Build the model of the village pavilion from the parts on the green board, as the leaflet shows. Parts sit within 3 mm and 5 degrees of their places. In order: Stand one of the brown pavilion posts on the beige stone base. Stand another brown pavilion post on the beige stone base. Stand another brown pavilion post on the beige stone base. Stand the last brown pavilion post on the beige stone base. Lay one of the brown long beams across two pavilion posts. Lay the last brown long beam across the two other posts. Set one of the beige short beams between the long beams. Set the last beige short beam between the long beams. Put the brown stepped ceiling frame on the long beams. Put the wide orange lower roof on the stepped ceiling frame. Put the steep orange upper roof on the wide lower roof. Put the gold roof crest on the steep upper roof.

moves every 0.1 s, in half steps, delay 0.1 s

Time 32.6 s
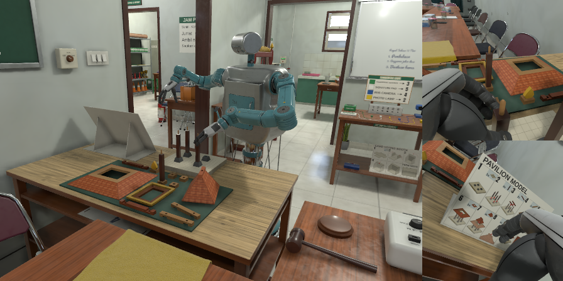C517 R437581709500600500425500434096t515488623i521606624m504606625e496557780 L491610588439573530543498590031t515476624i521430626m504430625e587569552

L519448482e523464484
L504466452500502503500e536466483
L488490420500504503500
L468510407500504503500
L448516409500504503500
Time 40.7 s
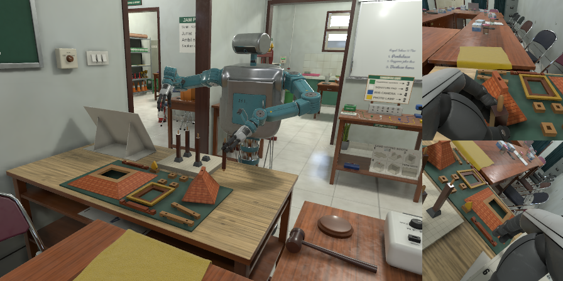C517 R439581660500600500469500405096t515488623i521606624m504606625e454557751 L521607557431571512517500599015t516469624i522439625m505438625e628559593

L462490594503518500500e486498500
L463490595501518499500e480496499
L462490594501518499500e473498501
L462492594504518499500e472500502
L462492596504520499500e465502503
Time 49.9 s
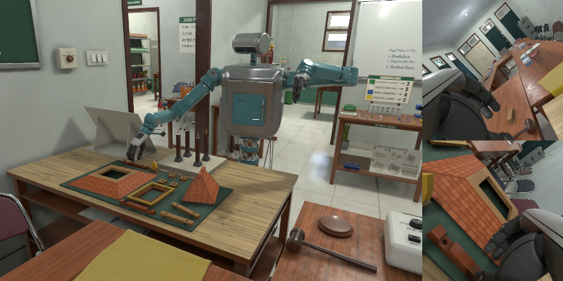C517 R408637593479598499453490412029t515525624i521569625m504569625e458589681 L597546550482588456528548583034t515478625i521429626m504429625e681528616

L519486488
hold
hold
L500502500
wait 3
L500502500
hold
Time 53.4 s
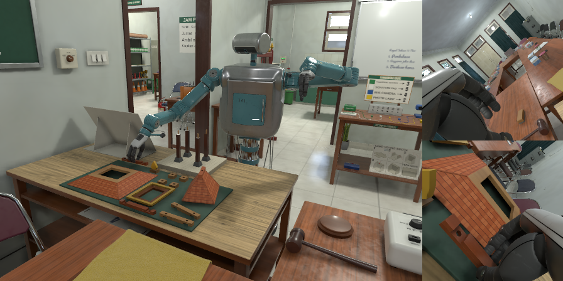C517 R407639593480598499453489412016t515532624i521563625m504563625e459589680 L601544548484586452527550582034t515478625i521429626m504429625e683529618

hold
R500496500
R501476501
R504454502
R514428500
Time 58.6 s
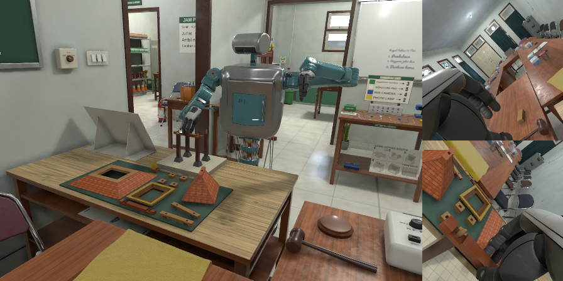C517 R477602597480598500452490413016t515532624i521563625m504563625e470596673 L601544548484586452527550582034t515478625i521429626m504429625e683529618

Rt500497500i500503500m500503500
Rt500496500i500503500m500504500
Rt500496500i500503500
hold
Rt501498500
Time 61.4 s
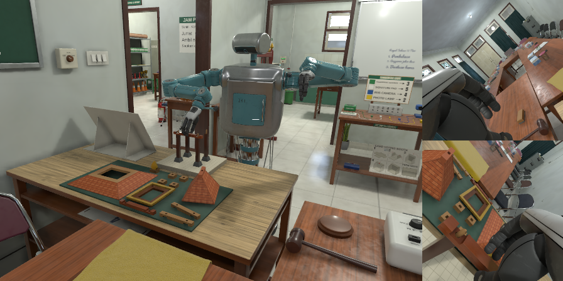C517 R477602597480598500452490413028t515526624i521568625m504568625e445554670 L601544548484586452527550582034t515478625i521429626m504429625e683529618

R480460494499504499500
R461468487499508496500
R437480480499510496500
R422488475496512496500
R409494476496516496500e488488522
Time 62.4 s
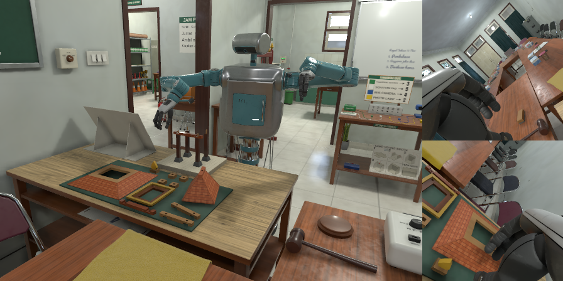C517 R443592589487599499435491424029t515525624i521569625m504568625e441548678 L601544548484586452527550582034t515478625i521429626m504429625e683529618

R393498515496516498500
R396502524496516498500e492492524
R396504529496516498500e492490527
R398502535496516498500
R402504542497516500500
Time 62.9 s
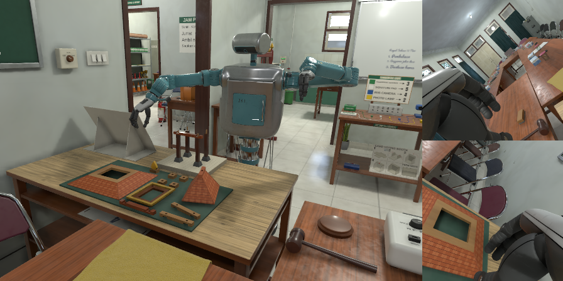C517 R414592592490599497425490435029t515525624i521569625m504568625e439547684 L601544548484586452527550582034t515478625i521429626m504429625e683529618

R404506549496516501500
R406506555496516501500
R410508559497514500500
R415508561499514501500
R415508564499516501500
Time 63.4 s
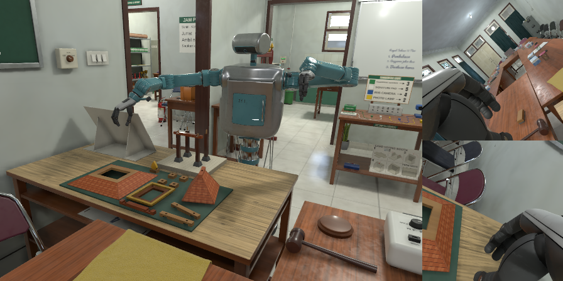C517 R388593605490599495416489447029t515525624i521569625m504568625e437547691 L601544548484586452527550582034t515478625i521429626m504429625e683529618

R416508565499516501500
R420510567499514501500
R435508556499512501500
R453506541499508501500e500494506
R475502520
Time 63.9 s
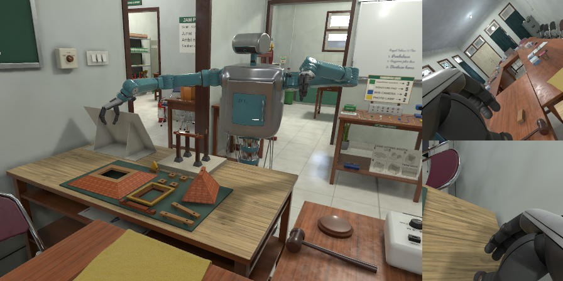C517 R367596622489599495410488459029t515525624i521569625m504568625e436548694 L601544548484586452527550582034t515478625i521429626m504429625e683529618

R493500507500502500500
R500500500
hold
hold
B502499506
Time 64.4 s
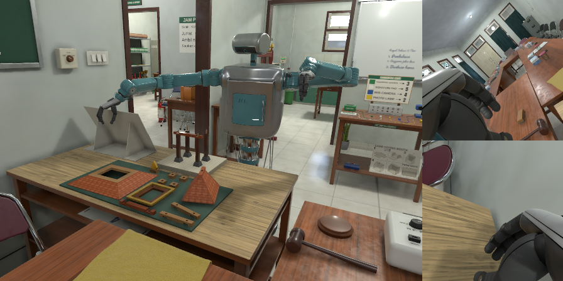C517 R363596625489599495409488460029t515525624i521569625m504568625e436547694 L601544548484586452527550582034t515478625i521429626m504429625e683529618

B504496518
B507493530
B510491542
B513489552
B515487560
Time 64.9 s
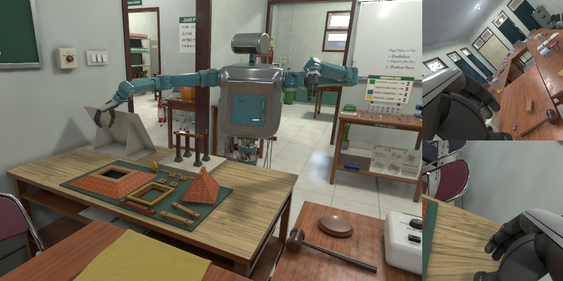C517 R369596600490599494414488451029t515525624i521569625m504568625e434547680 L613544549489586451518550584034t515478625i521429626m504429625e686529626

B517486567
B518486572
B519485574
B519485574
B518485573
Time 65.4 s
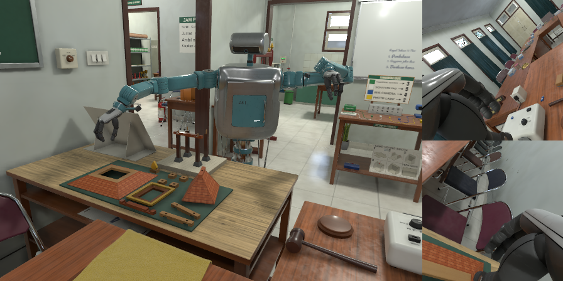C517 R393596541492599492430488430029t515525624i521569625m504568625e435547637 L642544558503586450495550586034t515478625i521429626m504429625e692529651

B517486569
B516487563
B514488555
B511490546
B508493535
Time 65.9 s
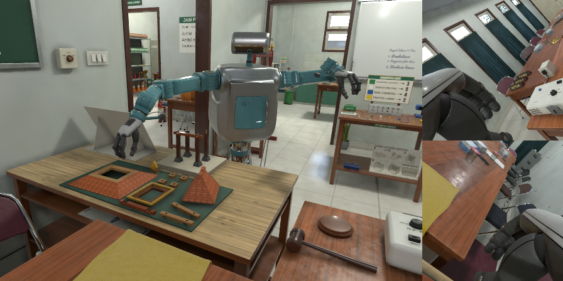C517 R428596496494599490449488415029t515525624i521569625m504568625e446547597 L666544572515586452474550582034t515478625i521429626m504429625e691529675

B506495524
B503498511
hold
hold
hold
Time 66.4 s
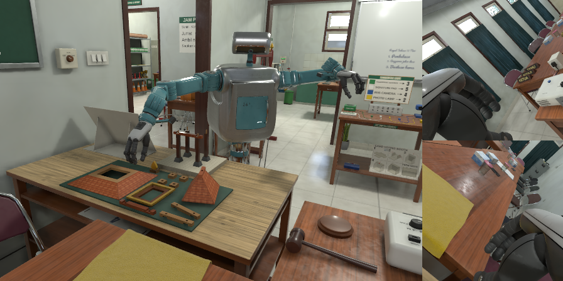C517 R438596486494599490454488412029t515525624i521569625m504568625e451547586 L671544577518586453469550581034t515478625i521429626m504429625e690529683

hold
hold
R500508500e500514500 L500508500e502518496
R500522500e501538499 L501522499e505548487
R501540499e501556499 L502540496e508570485
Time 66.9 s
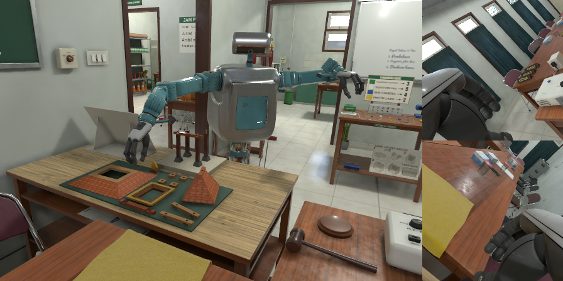C517 R438597486495599490454488412029t515525624i521569625m504568625e451548586 L671545577518586453469550581034t515478625i521429626m504429625e690530682

R500546497501500501500e500558497 L502546496e506570486
R500548500e497558497 L499546499e506570486
R500542500e496556498 L500542500500500500500e505568487
R500538500e494552500 L500538500e505562487
R500538500e494554500 L500538500e506564486
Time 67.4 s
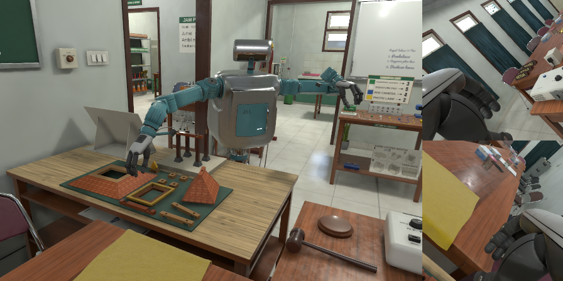C517 R438609486494599490454489412029t515525624i521569625m504568625e451563585 L671557576518587453469550581034t515478625i521429626m504429625e691549679

R500538500e496558501 L499538501e505570485
R499528501e496554501 L499530501e503568480
R499512501499500499500e499540501 L500512503e502550482
R499500501 L500500503e500524489
hold
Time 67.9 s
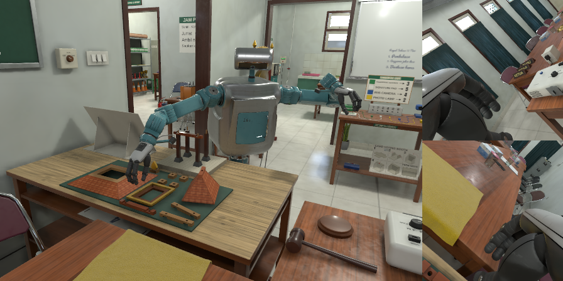C517 R438616486495599489454488412029t515525624i521569625m504568625e450577586 L671564576518587453469550581034t515478625i521429626m504429625e693565674

hold
hold
hold
Re497492500 L500502500
Re494482500
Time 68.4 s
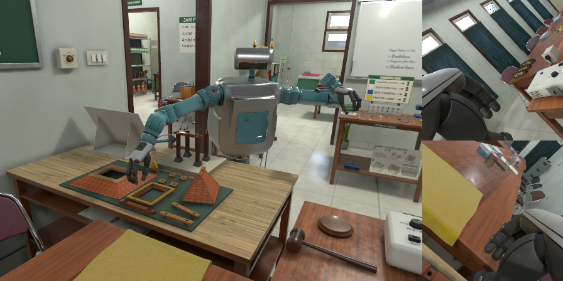C517 R438616486495599490454488412029t515525624i521569625m504568625e450577586 L671564577518587453469550581034t515478625i521429626m504429625e693566674

Re493476501
Re494476500
Re494476500
Re496480498
Re496480501
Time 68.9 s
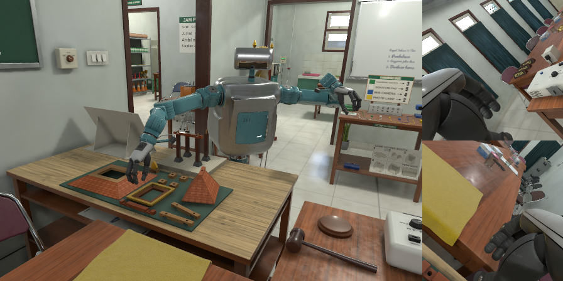C517 R438616486494599490454488412029t515525624i521569625m504568625e448571586 L671564577518587453469550581034t515478625i521429626m504429625e692566674

hold
Re499482499
Re499478499
hold
Re499484501
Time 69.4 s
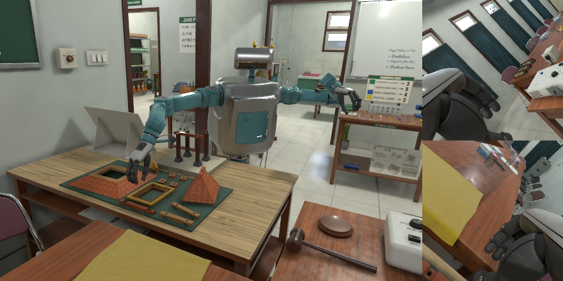C517 R438616486495599490454488412029t515525624i521569625m504568625e447566586 L671564577518587453469550581034t515478625i521429626m504429625e692566674

hold
hold
hold
hold
R494520503
R490544507500502500500
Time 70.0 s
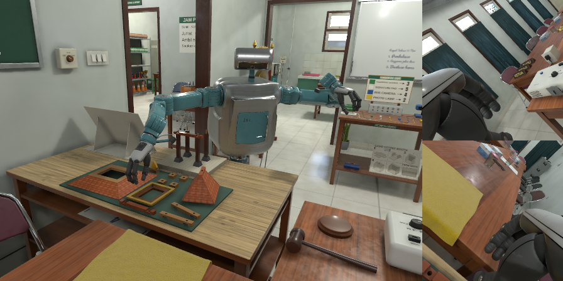C517 R438616486495599489454488412029t515525624i521569625m504568625e447564586 L671564577518587453469550581034t515478625i521429626m504429625e693566674

R484570509
R484584509499502501500
R490576507
R497556503
R499530501
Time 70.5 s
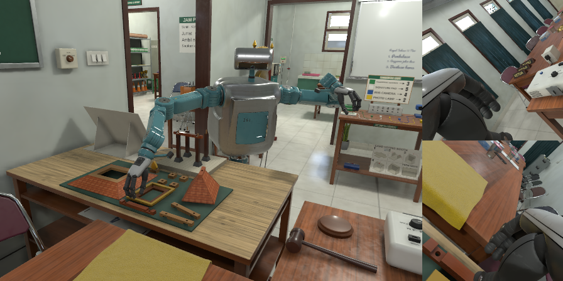C517 R435633488494599489453488413029t515525624i521569625m504568625e448569585 L671564577518587453469550581034t515478625i521429626m504429625e693566674

R500510500
hold
R500500500
R500502500t500501500i500499500m500499500
R497512497t500502500
R496520496t500501500
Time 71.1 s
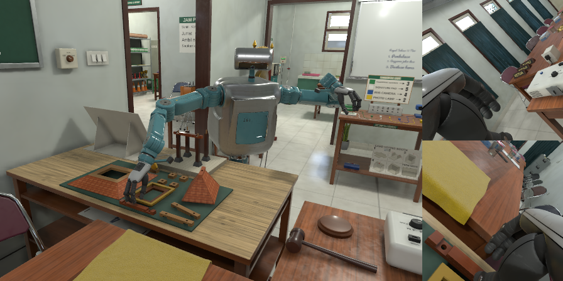C517 R435637488494599489453487413029t515525624i521569625m504568625e449571585 L671564577518587453469550581034t515478625i521429626m504429625e693566674

R497524497501502499500t500502500m500499500
R500522500t500504500i500498500m500498500
R504514507t500501500i501500500m500499500
R507508513t500498500m500501500
R503508509t500496501m500501500
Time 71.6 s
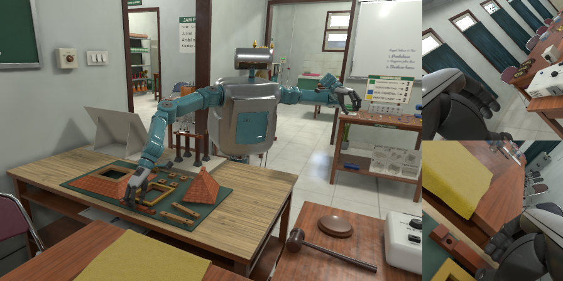C517 R435642488495599490452488413022t515530624i521567625m504566625e451573583 L671564577518587453469550581034t515478625i521429626m504429625e693566674

R499512499t500496501
R497512494t500497501
R499508496
R499506499
hold
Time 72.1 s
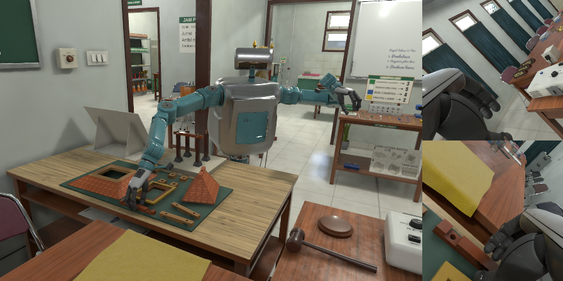C517 R435644489495599490452488413027t515526624i522568625m504567625e451574583 L671564577518587453469550581034t515478625i521429626m504429625e693566674

hold
Rt500503500i499498500m500497500
Rt500506500i499496500m500495500
hold
Rt500506500i500496500m500495500
Rt500506500i500496500m500495500
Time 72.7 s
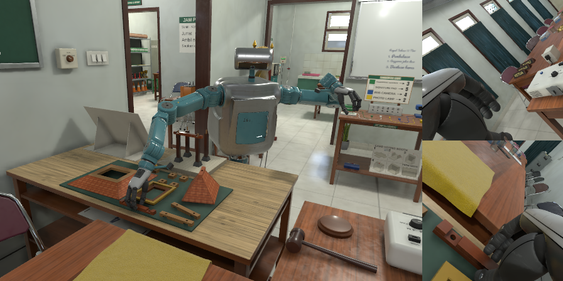C517 R435644489495599490452489413020t515529625i521565625m504563625e451574583 L671564577518587453469550581034t515478625i521429626m504429625e693566674

Ri500496500m500495500
Rt500501499i500496500m500500499
Rt500501499i500496500m500501499
Rt500507498i500499499m500497499
Rt500510498i500498499
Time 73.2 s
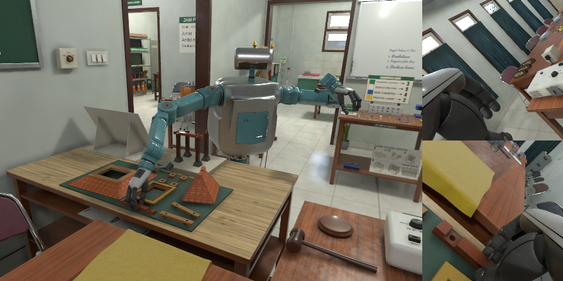C517 R435644488495599490452488413016t515530625i521560626m504561625e451574583 L671564577518587453469550581034t515478625i521429626m504429625e693566674

R500504500
R499494499
R499482499
R500472500t501507498m500496498
R500470500
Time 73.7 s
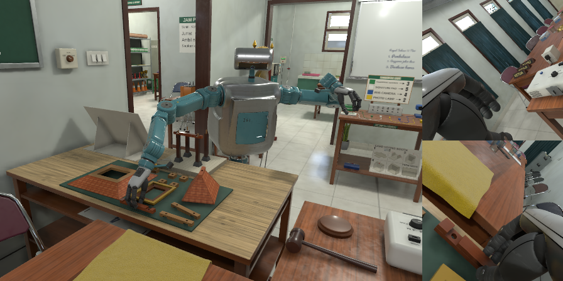C517 R435642488494599490452488413014t515532625i521561625m504561626e451573583 L671564576518587453469550581034t515478625i521429626m504429625e693566674

R500480500
hold
hold
hold
R523492501500492500500
R550482500501486501500
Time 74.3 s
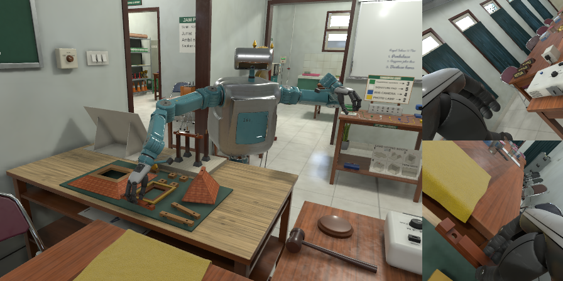C517 R435638488494599490452488413014t516532625i521561625m504560625e449571584 L671564577518587453469550581034t515478625i521429626m504429625e693566674

R578470501501478501500t499507499i500496499e490480510
R598462502500472500500e490478510
R606460502500470500500
R606460502501470499500
R608460501501470499500
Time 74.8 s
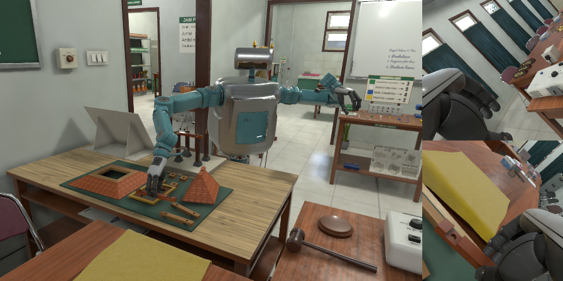C517 R456631489496599489471488405014t515531625i521561625m504560625e447567586 L671564577518587453469550581034t515478625i521429626m504429625e692566674

R608462501501470499500
R608460501501470499500
R606460502500470500500
R606460502500470500500e522488474
R606460502501470499500
